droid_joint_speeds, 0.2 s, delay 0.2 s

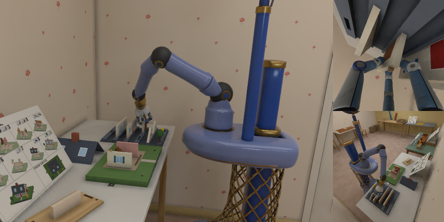R joints 156 -58 131 108 5 21 -11, 492 -259 58, 1 -62 -78, 100 1 0, 13, tips 0 -19 147, 11 7 147, -10 6 147. Torso joints 561. Base. Camera 157 1310 522, 12 -96 -24, -99 -14 5

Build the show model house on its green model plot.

[-0.01, 0.04, -0.03, 0.01, -0.01, 0.03, -0.02, 0.93, 0.000, 0.029, -0.017, -0.022, -0.015, -0.017, 0.020, -0.021, -0.022, 0.000, 0.000, 0.000, 0.00]
